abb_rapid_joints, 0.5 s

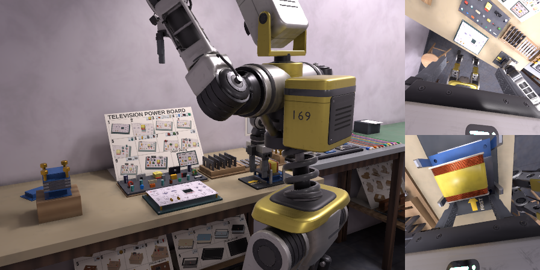R joints 82 72 -117 122 -112 63 -15, 314 -297 46, 0 0 -100, -95 31 0, 70. L joints 142 1 -120 59 -33 98 -132, 441 10 492, 0 0 -100, 0 -100 0, 110. Torso joints 461. Base. Camera -434 782 489, 68 -70 -22, -72 -70 -2
T_ROB_R: MoveAbsJ [82.1,71.7,-116.6,122.3,-112.1,62.9,-15.1], vmax, fine, tool0;
T_ROB_R: g_MoveTo 69.7;
T_ROB_L: MoveAbsJ [141.8,1.2,-120.4,59.4,-33.2,98.3,-132.4], vmax, fine, tool0;
T_ROB_L: g_MoveTo 110.0;
Set_torso [461.2];
Set_base [0.0,0.0,0.0];

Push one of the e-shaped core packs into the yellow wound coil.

T_ROB_R: MoveAbsJ [83.5,73.4,-115.7,123.6,-110.7,64.8,-16.3], vmax, fine, tool0;
T_ROB_L: MoveAbsJ [141.9,1.3,-120.4,59.5,-33.2,98.2,-132.4], vmax, fine, tool0;
Set_base [-0.1,0.0,0.0];
